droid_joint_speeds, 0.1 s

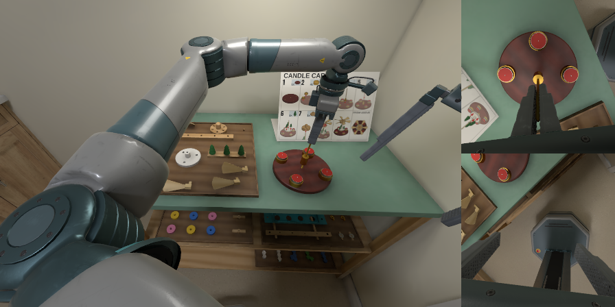R joints 100 28 -65 114 -64 98 -76, 454 -45 310, -10 25 -96, -20 -95 -22, 128. L joints 100 30 -93 87 -82 92 164, 671 159 163, 1 0 -100, -95 -30 0, 6. Torso joints 645. Base. Head 40 43. Camera 120 54 556, 56 47 -68, 64 -77 0

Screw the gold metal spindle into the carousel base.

[0.00, 0.00, 0.00, 0.00, 0.00, 0.00, 0.00, 0.00, -0.06, 0.00, -0.02, 0.02, -0.05, -0.05, 0.01, 1.00, 0.000, 0.000, 0.000, 0.00, 0.00, 0.00]
